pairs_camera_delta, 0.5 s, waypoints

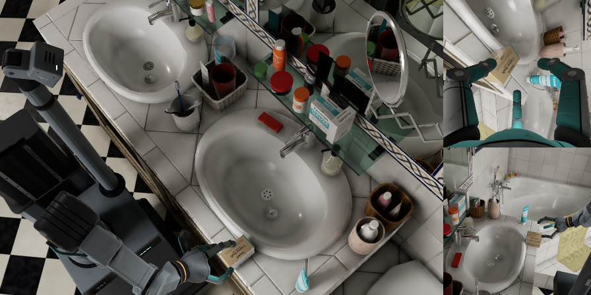R 9 307 1336, 75 -14 65, 66 27 -70, 78, tips 0 -47 146, 41 23 147, -41 23 147. Camera 1471, -9 -44 -90

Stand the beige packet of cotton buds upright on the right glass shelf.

position x=+33 y=-2 z=+55 rotation rx=-0.6 ry=-0.5 rz=-0.3 grip=+1 thumb thumb_x=+0 thumb_y=-1 thumb_z=+0 index index_x=+1 index_y=+0 index_z=+0 middle middle_x=-1 middle_y=+0 middle_z=+0
